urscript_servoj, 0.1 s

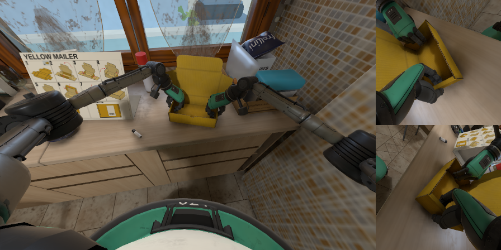R joints 55 37 -60 85 78 -64 -56, 529 -104 24, 22 -12 -97, 5 99 -11, 7, tips 17 33 124, 22 56 123, 6 55 122, -10 44 55, -23 42 51. L joints 70 30 -75 72 84 -69 -55, 553 109 32, 13 27 -95, -2 96 27, 5, tips 15 -37 123, 23 -56 124, 6 -58 124, -10 -43 56, -22 -42 51. Torso joints 343. Base. Head 3 50. Camera 92 6 493, 61 4 -79, 6 -100 0
servoj([0.9652, 0.6476, -1.0544, 1.4851, 1.3585, -1.1096, -0.9771]) # right
rq_move(236) # right
set_thumb([0.017, 0.033, 0.124]) # right
set_index([0.022, 0.056, 0.123]) # right
set_middle([0.006, 0.055, 0.122]) # right
set_ring([-0.010, 0.044, 0.055]) # right
set_little([-0.023, 0.042, 0.051]) # right
servoj([1.2248, 0.5239, -1.3106, 1.2536, 1.4574, -1.2011, -0.9623]) # left
rq_move(243) # left
set_thumb([0.015, -0.037, 0.123]) # left
set_index([0.023, -0.056, 0.124]) # left
set_middle([0.006, -0.058, 0.124]) # left
set_ring([-0.010, -0.043, 0.056]) # left
set_little([-0.022, -0.042, 0.051]) # left
set_torso([0.343])
set_base([0.000, 0.000, 0.0000])
set_head([0.0594, 0.8764])

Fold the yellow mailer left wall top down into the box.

servoj([0.9238, 0.6716, -1.0120, 1.4852, 1.4271, -1.0665, -1.0339]) # right
rq_move(255) # right
set_thumb([0.017, 0.051, 0.118]) # right
set_index([0.022, 0.052, 0.122]) # right
set_middle([0.006, 0.052, 0.122]) # right
set_ring([-0.010, 0.043, 0.056]) # right
set_little([-0.021, 0.042, 0.051]) # right
servoj([1.2237, 0.5141, -1.3181, 1.2417, 1.4502, -1.2008, -0.9579]) # left
rq_move(254) # left
set_thumb([0.020, -0.076, 0.100]) # left
set_index([0.021, -0.045, 0.120]) # left
set_middle([0.005, -0.045, 0.117]) # left
set_ring([-0.010, -0.042, 0.057]) # left
